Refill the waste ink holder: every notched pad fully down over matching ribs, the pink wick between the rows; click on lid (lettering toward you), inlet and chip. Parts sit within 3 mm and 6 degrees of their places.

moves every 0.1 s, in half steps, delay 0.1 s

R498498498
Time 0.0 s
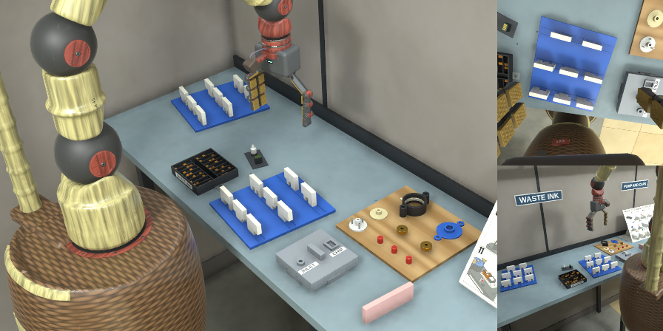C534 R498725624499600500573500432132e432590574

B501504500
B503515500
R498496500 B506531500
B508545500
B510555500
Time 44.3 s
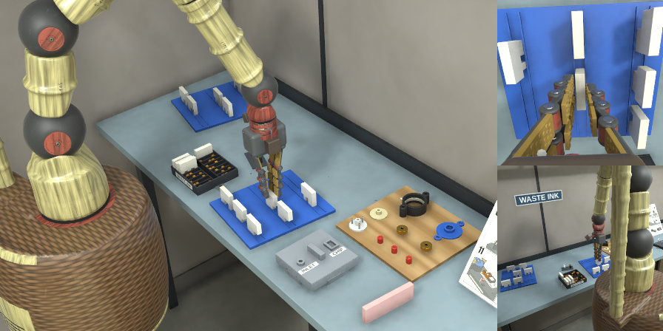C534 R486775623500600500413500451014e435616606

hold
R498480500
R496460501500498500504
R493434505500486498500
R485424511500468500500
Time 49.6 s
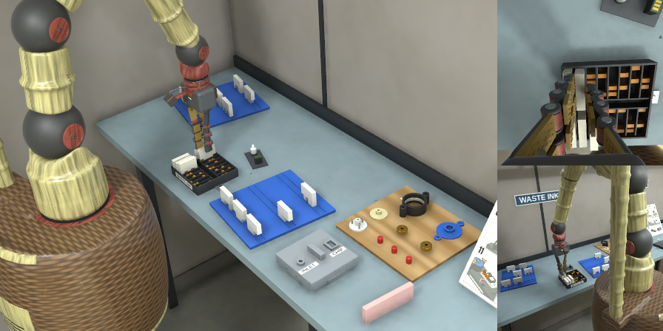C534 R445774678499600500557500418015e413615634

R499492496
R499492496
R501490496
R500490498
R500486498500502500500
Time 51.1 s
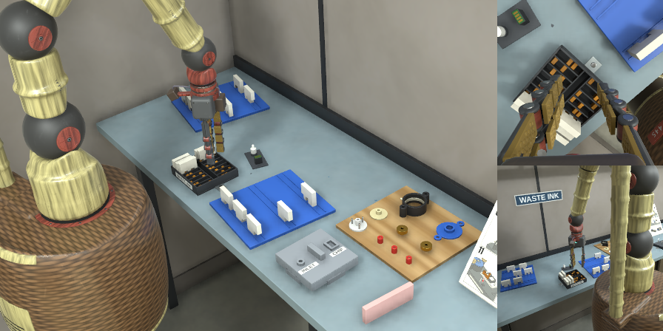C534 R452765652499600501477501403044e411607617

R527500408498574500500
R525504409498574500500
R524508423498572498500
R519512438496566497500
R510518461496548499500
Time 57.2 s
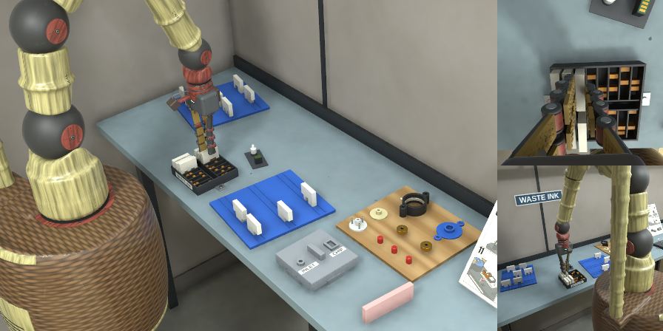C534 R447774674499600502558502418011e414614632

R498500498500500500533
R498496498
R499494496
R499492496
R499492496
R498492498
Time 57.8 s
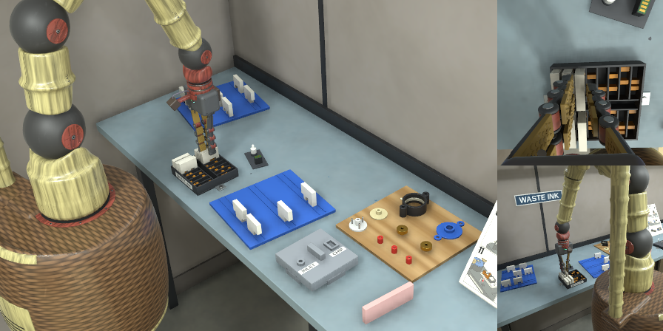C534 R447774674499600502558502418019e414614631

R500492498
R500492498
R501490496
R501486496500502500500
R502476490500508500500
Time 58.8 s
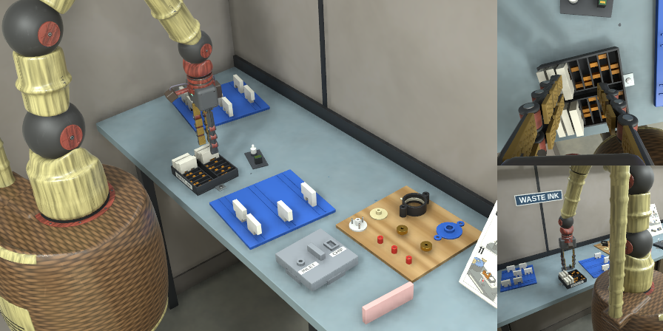C534 R449766666500600502534502406044e411608623

R536496391498574502500
R536498393498574502500
R534498393498574500500
R536498391496576499500
R534500391496576501500
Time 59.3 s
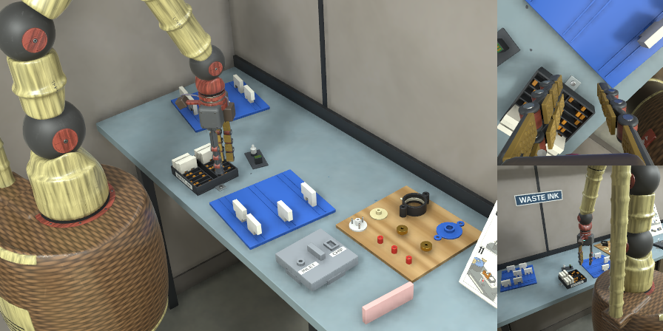C534 R458765643500600502477502403044e413606610

R536500395498574502500
R532506404498572500500
R527512418496566499500
R515518444496548499500
R508520471498528500500
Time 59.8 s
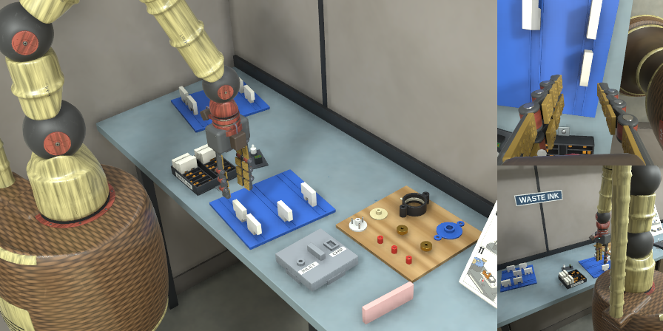C534 R467767616500600501420501440044e418606600

R502514490498512500500
hold
hold
hold
hold
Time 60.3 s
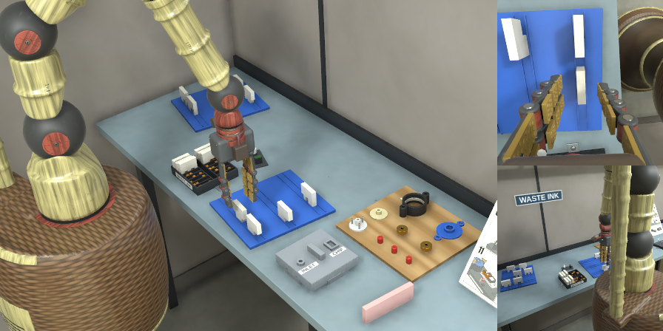C534 R468770613500600500413500451044e421608600

hold
hold
R496498501
hold
hold
hold
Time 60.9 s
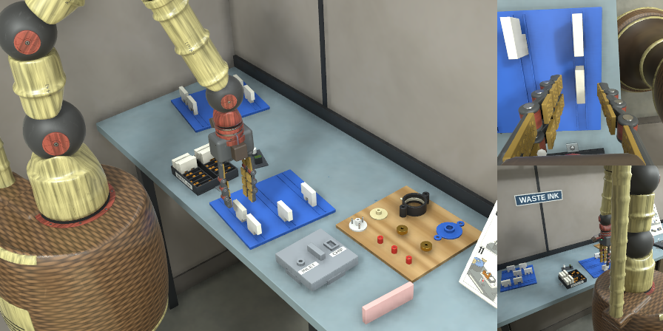C534 R468770613500600500413500451044e421608600

R500508500500502500463
R500518500
R498524500500500500500
R498518500
R498510500
hold
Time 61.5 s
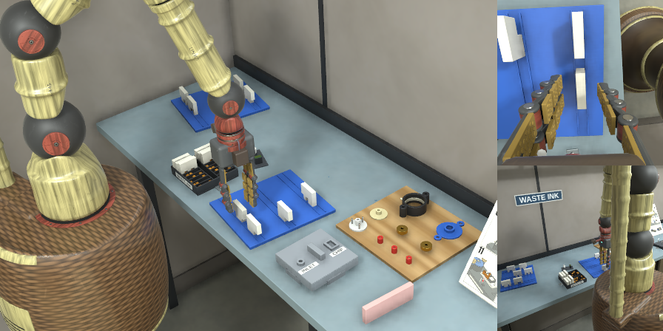C534 R468774613500600500413500451044e425610601

hold
hold
hold
hold
hold
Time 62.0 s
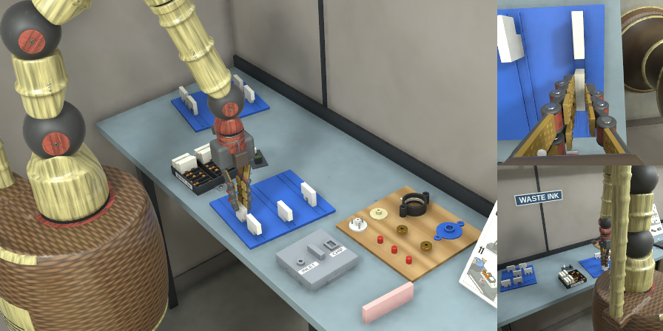C534 R468775613500600500413500451012e425611601

R496480499
R496462499500498500504
R495440503500486500500
R494430511500470500500
R489430533500452500500
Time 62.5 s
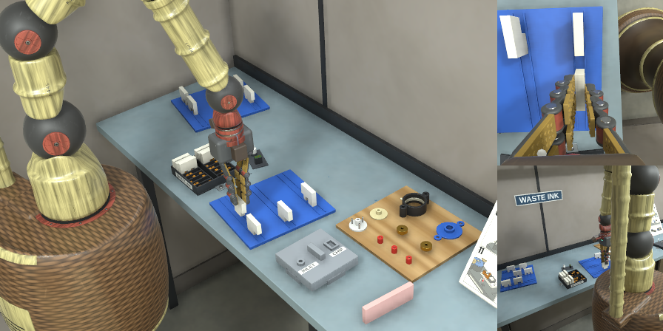C534 R467769613500600500414500448011e420607600

R481442555500438500500
R472462580500430502500
R468478596500426502500
R467492603502426500500
R466496605502426500500
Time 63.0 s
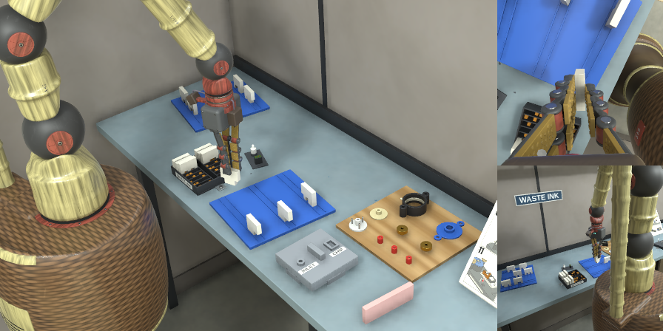C534 R463757628500600499452499412011e409601603

R464498605502428500500
R464498605502428502500
R464500605504428503500
R465504601504428503500
R469510592502430500500
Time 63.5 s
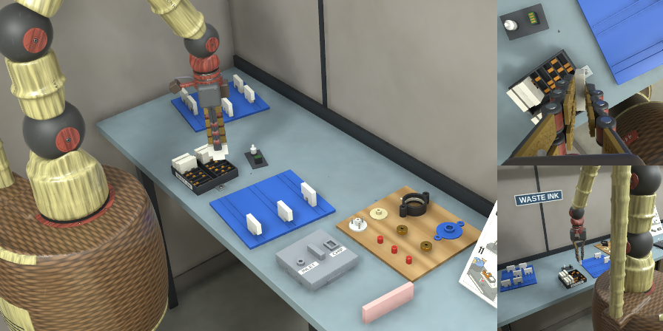C534 R454756654500600499513499401011e407603613

R474516576502436500500
R484522550502452500500
R491524525502472500500
R499516506502488500500
hold
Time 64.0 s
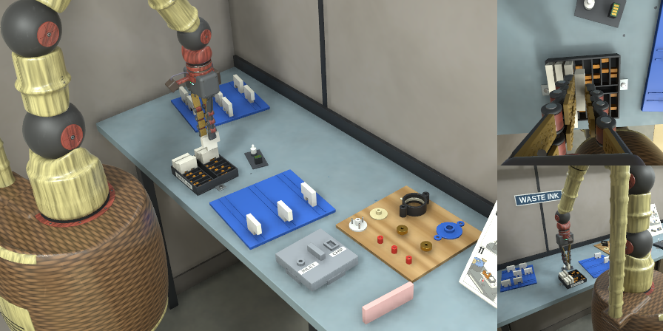C534 R449761671500600499556499417011e409607624

R500498498
hold
hold
R504494501497500504500
R509492504495500505500
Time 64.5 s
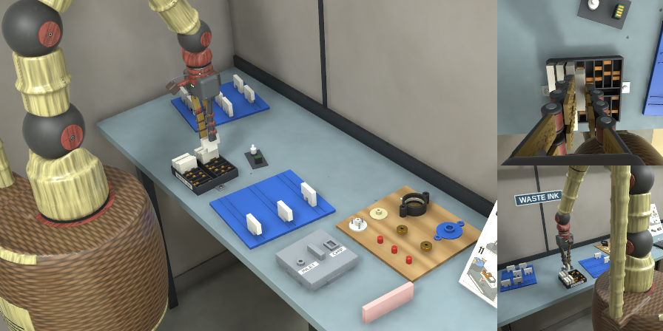C534 R449762671500600500557500418011e409607624

R510504502
R504520499
R499530496
R498528498
R498524498
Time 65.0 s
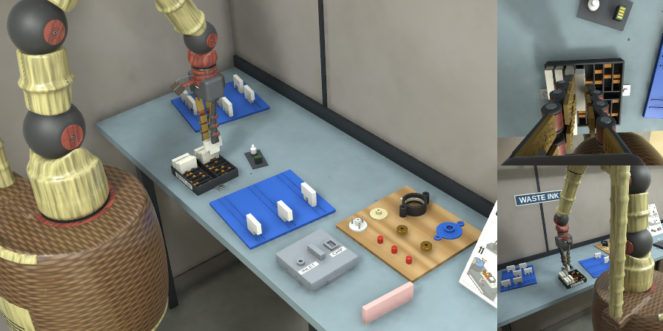C534 R450764672498600497557499418011e413610628

R498520498
R500518498
R500516498
R501514496
R499514496
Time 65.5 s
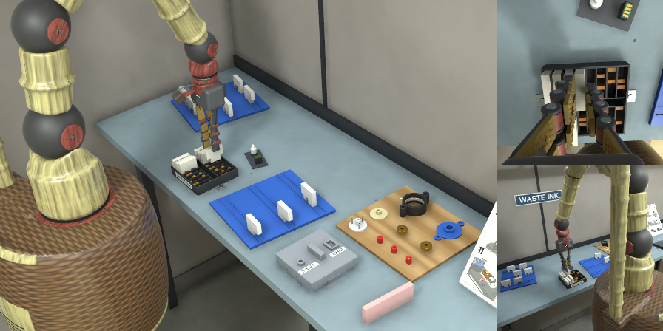C534 R450771672498600497557499418011e415613631

R499514496
R497516495
R497516495
hold
hold
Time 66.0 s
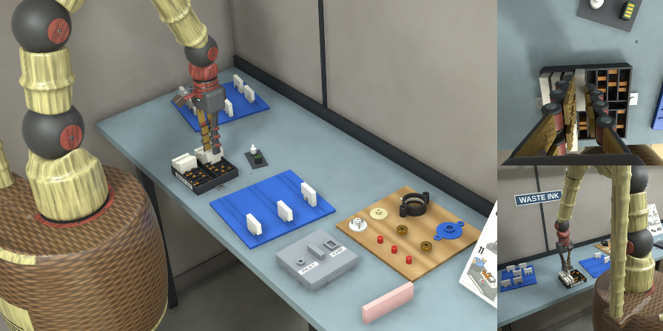C534 R450773672498600498557499418011e416614632

R497518495
R497520495
R497522495
hold
R496524497
hold
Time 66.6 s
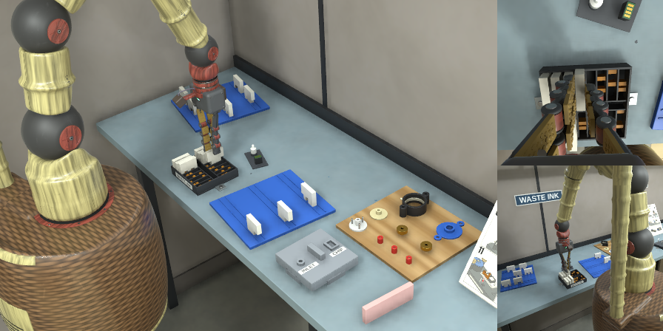C534 R450773672498600498557499418011e417615632

hold
hold
R497504495
R497484495
R497460495
R497436495
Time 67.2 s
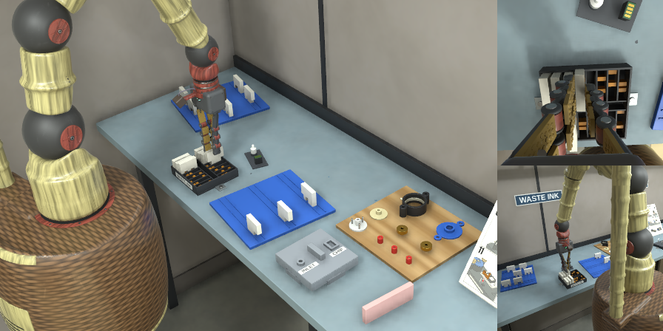C534 R450773672498600497557499418011e416614632

R497434495
R497450495
R500474498
hold
hold
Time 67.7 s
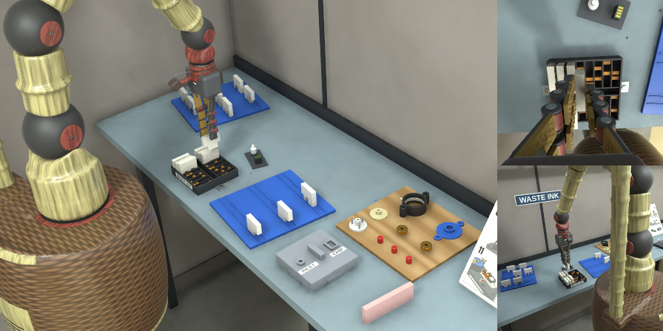C534 R450761672498600498557499418011e410608625

R499498496
hold
R497500493
R495506493
R495516493500500498500
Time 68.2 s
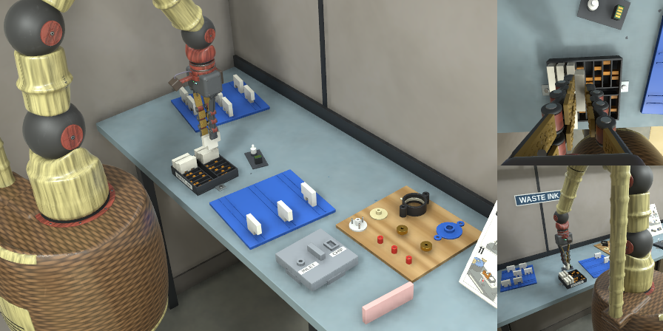C534 R450761672498600498557499418011e410608625

R497524493
R499528496
R500528498
R500526498
R500524498
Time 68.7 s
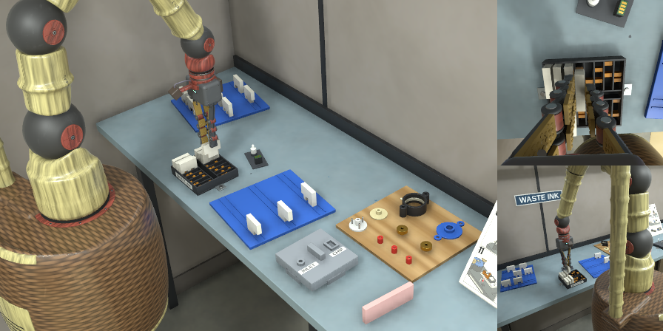C534 R449767671499600498557499418011e413611628

R501518496
R500514498
R499510496
R499510496
R499510496
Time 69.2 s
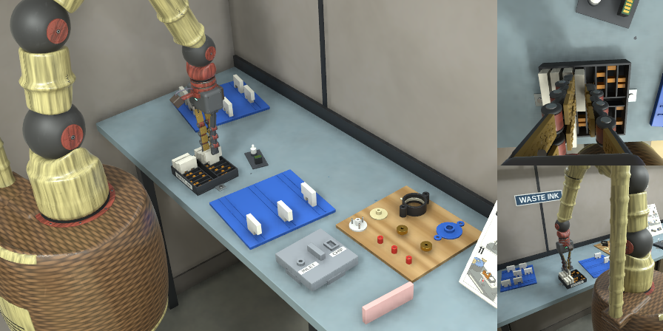C534 R449773671499600498557499418011e415613631

R499512496
R499514496
hold
hold
hold
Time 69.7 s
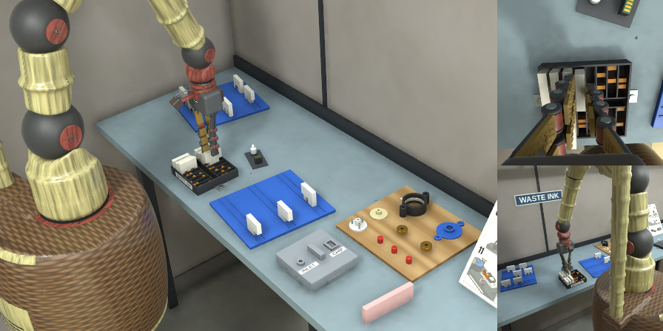C534 R449773671499600498557499418011e416614632

R499516496
R499518496
R499520496
hold
hold
R498504498
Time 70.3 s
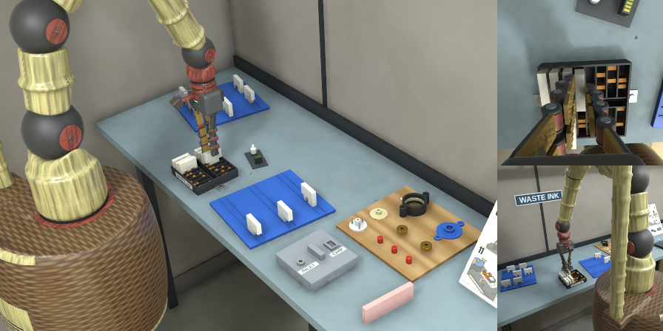C534 R449773671499600498557499418011e416614632

R498488498
R499464496
R499442496
R497440493
R497456495
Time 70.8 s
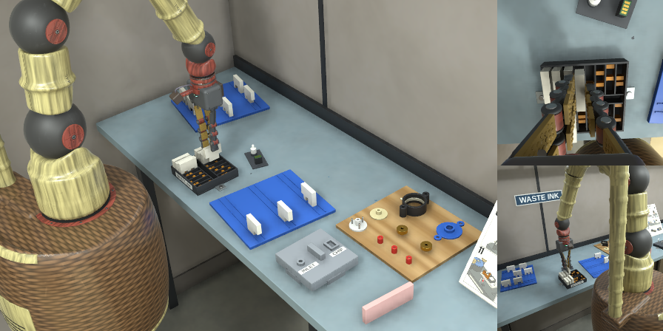C534 R449770671499600498557499418011e413611628

R500476498
hold
hold
hold
hold
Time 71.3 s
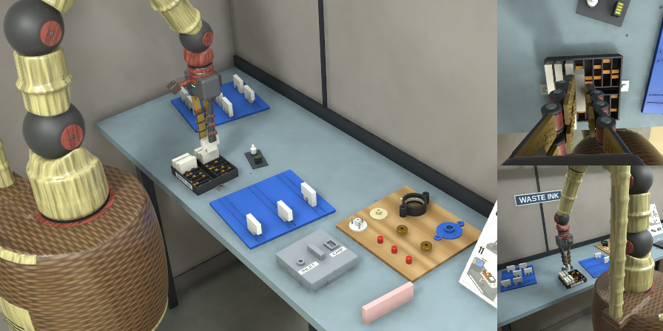C534 R449763671499600498557499418011e410608625

hold
hold
R501498496
hold
hold
R501496496
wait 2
R490496480
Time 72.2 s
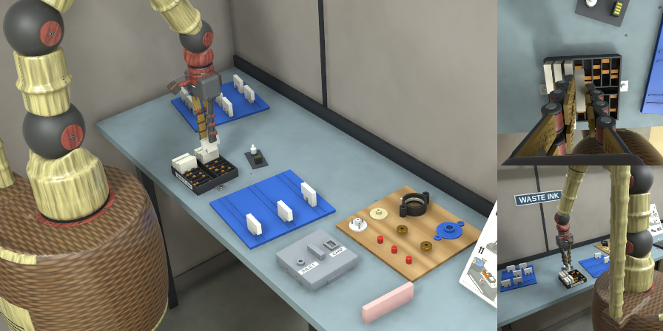C534 R449763671499600498557499418011e410608625

R477494461502500500500
R464492438
R460494427
R463498433500500500500
R473502452
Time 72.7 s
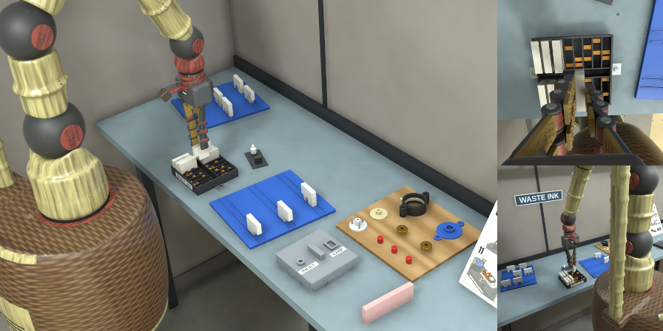C534 R443762660499600499557500418011e405605618

R487502475
hold
R500498498500500500500
hold
hold
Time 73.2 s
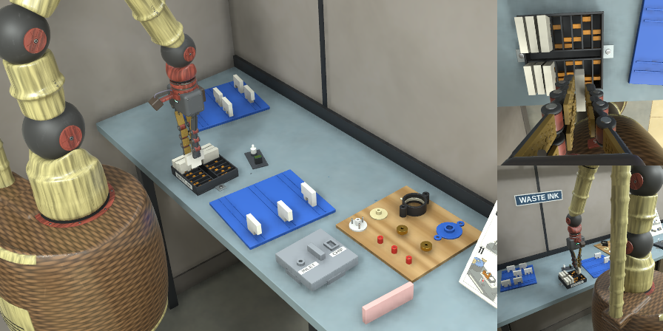C534 R440763654499600499557500418011e404604615

R500508498
R500522500
R500530500498500502500
R500528500
R500524498
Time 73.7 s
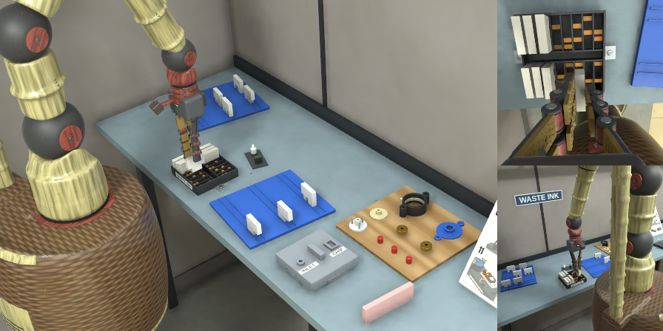C534 R439766654499600498557499418011e406606618

R499520496
R499516496
R500514498
R502514498
R500514498
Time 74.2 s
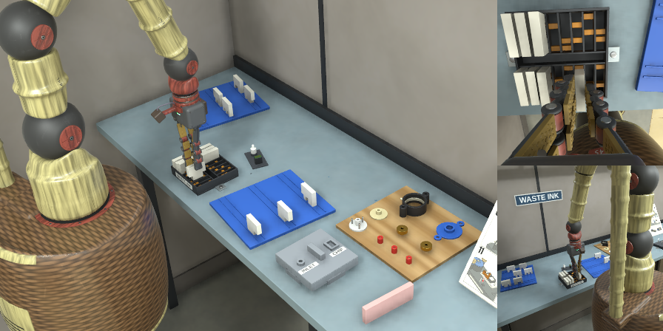C534 R439772654498600498557499418011e409609622

R499514496
R499514496
R501516496
R501516496
R499512496
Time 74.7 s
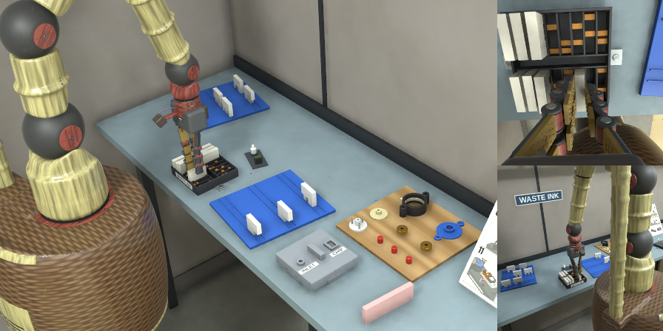C534 R440776654498600498557499418011e412611624

hold
hold
R501498496500500500533
R501494496
R501492496
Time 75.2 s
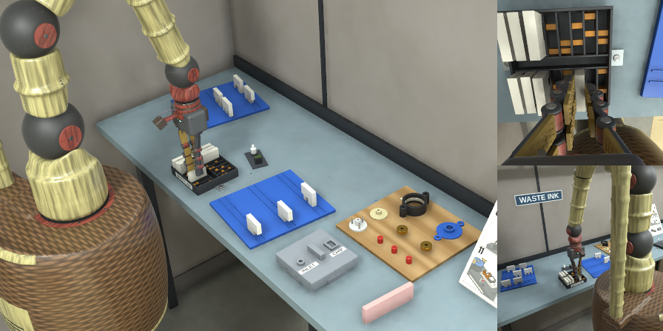C534 R439777654499600498557499418011e412612624

hold
R498490498
R498492498
R500492498
R500492498
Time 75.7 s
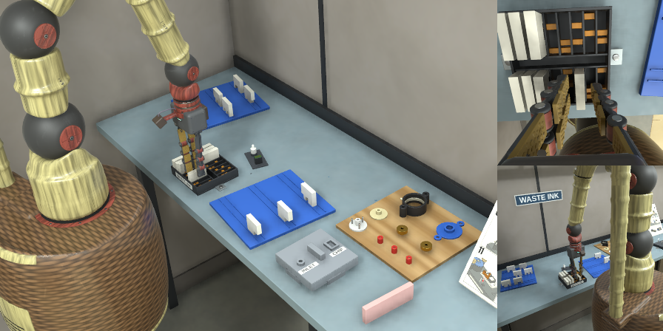C534 R439776654499600498557499418032e411611624

R500490498
R500486498
R502472502502496500500
R505458513502490500500
R515454546500478500500
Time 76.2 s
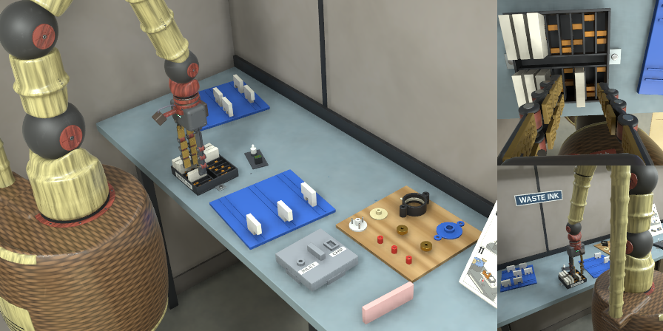C534 R440773655499600498558499419044e410609622

R528460581500468500500
R537476608500458500500
R541488619500452500500
R541496621502450498500
R541496619502450498500
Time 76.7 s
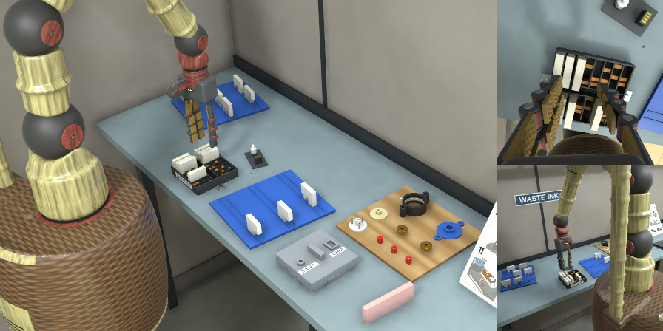C534 R447765675499600498579499439044e410610629

R542494617502452498500
R541494619502452500500
R543496621504452501500
R541498621504450499500
R543496621504450499500
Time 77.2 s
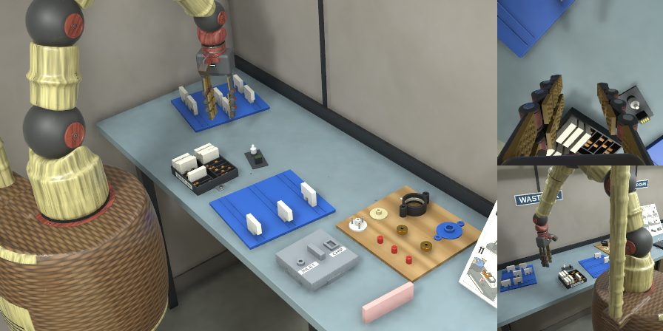C534 R456765703500600498596500473044e417620646

R541494619502450498500
R541494619502452500500
R542498617504452499500
R540504612504454499500
R533512599504458499500
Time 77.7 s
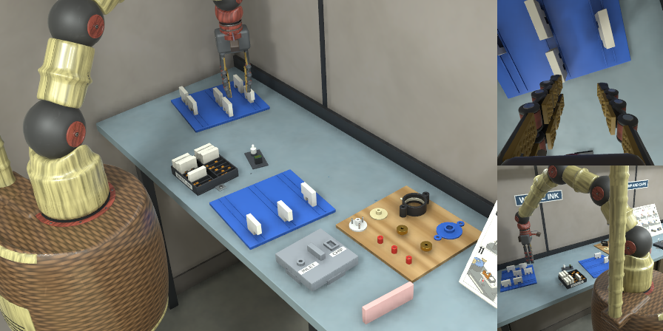C534 R468765738500600499598501521044e423636663

R523522568502470500500
R513526535502484498500
R506518509502494498500
hold
hold
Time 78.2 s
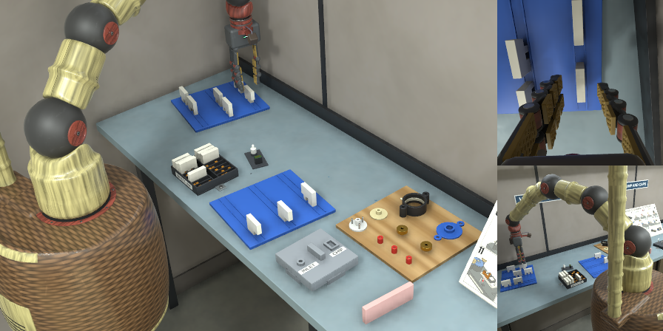C534 R473770754500600499591501542044e427650673

hold
hold
R498508500502502500463
R498516500
R498520498500500500500
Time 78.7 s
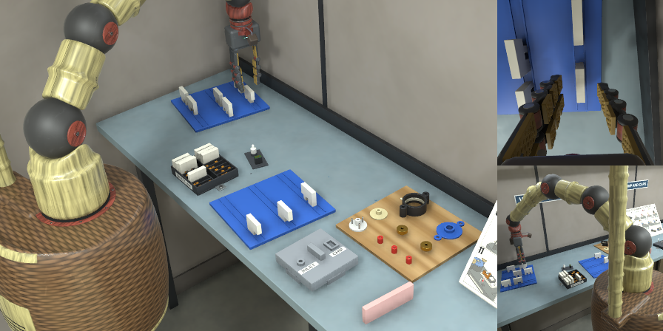C534 R473771754500600500591500542044e427650673

R500516498
hold
hold
hold
hold
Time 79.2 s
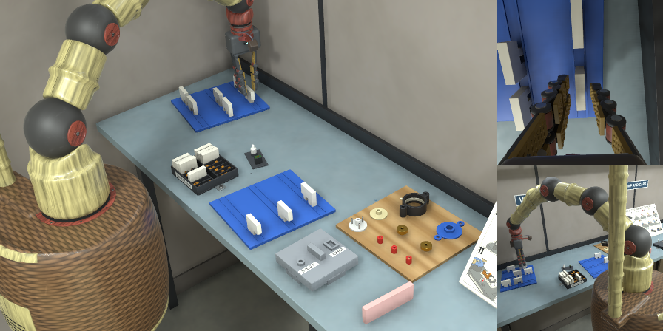C534 R473775754500600500591500542022e428652674

hold
hold
hold
R498478498
R499456496500502500504
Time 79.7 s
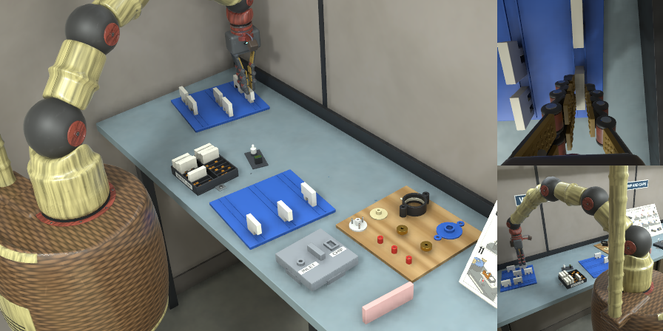C534 R473775754500600500591500542011e428652674

R498428489500512500500
R493418474500522500500
R484428446500536502500
R476446416500546502500
R471470392500552502500
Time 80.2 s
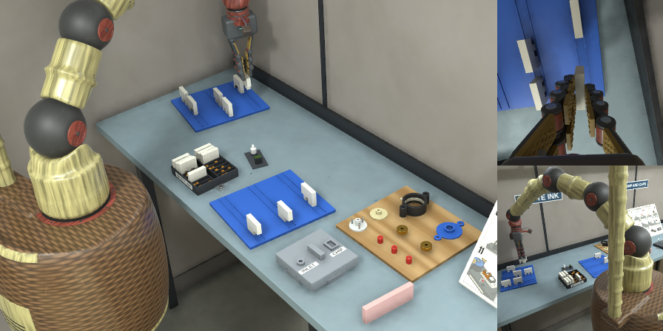C534 R472761749500600500596499529011e425640667

R469484383500552500500
R465496381498552502500
R467498381498552502500
R467498381500552502500
R467498379500552502500
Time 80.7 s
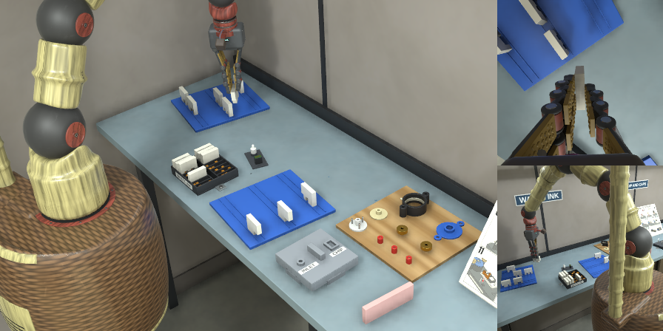C534 R464757721500600501599500484011e419622650

R465496379498552502500
R465498379498552502500
R467498381498552502500
R469500383500552502500
R469504390500548502500
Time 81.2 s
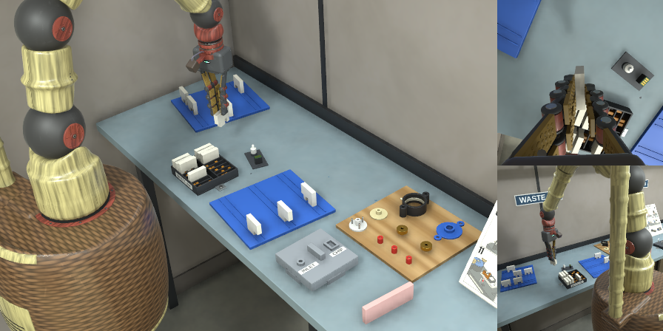C534 R456757694500600501584500445011e412611632

R473512403498544502500
R481520431498532502500
R491524463498518500500
R497516485
hold
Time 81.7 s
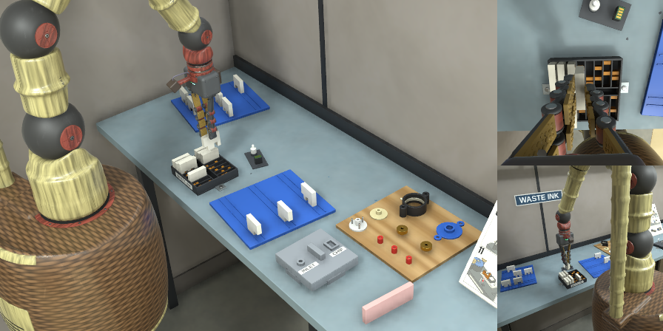C534 R449761671500600501558501419011e409607623

R500496498500500500500
hold
hold
R500510498
R498524500498502500500
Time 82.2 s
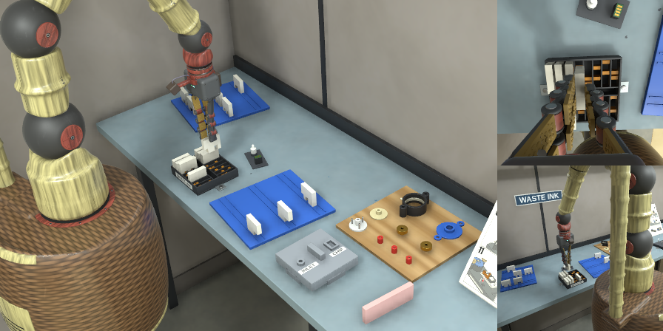C534 R449762671500600500558500418011e409608623

R498532500
R500528500
R499524496
R499520496
R500516498
